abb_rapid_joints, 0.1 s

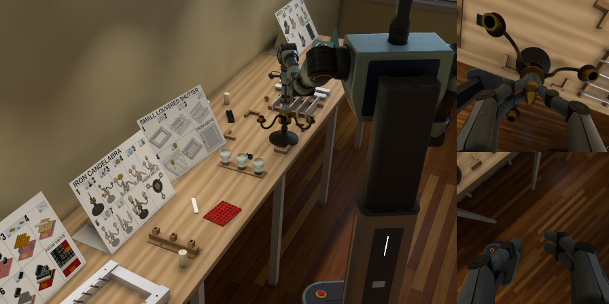R joints 3 -6 127 -5 -109 67, 464 -217 280, 35 2 -94, 32 -94 10, 35, tips 0 -26 146, 12 26 147, -12 25 146. L joints 47 1 50 2 -98 167, 637 246 212, -2 -2 -100, 98 -22 -2, 16, tips 0 16 145, 12 -17 146, -12 -17 146. Torso joints 871. Base. Camera -1676 670 1424, 84 -6 -54, -7 -100 0
T_ROB_R: MoveAbsJ [2.8,-5.8,126.6,-4.5,-108.5,67.2], vmax, fine, tool0;
T_ROB_R: g_MoveTo 34.5;
T_ROB_R: Set_thumb [0.0,-26.4,145.5];
T_ROB_R: Set_index [11.5,25.7,146.5];
T_ROB_R: Set_middle [-11.5,24.8,146.1];
T_ROB_L: MoveAbsJ [46.6,1.4,49.9,2.0,-97.7,166.6], vmax, fine, tool0;
T_ROB_L: g_MoveTo 16.0;
T_ROB_L: Set_thumb [0.0,15.8,144.8];
T_ROB_L: Set_index [11.5,-17.1,146.0];
T_ROB_L: Set_middle [-11.5,-17.5,145.9];
Set_torso [870.9];
Set_base [0.0,0.0,0.0];

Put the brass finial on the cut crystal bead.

T_ROB_R: MoveAbsJ [2.9,-5.9,126.5,-4.6,-108.5,67.2], vmax, fine, tool0;
T_ROB_R: g_MoveTo 34.6;
T_ROB_R: Set_thumb [0.0,-26.4,145.6];
T_ROB_R: Set_index [11.5,25.8,146.5];
T_ROB_R: Set_middle [-11.5,24.9,146.0];
T_ROB_L: MoveAbsJ [47.1,1.3,48.8,2.2,-97.5,155.1], vmax, fine, tool0;
T_ROB_L: g_MoveTo 1.4;
T_ROB_L: Set_thumb [0.0,4.5,140.5];
T_ROB_L: Set_index [11.5,-7.8,142.9];
T_ROB_L: Set_middle [-11.5,-6.9,142.1];
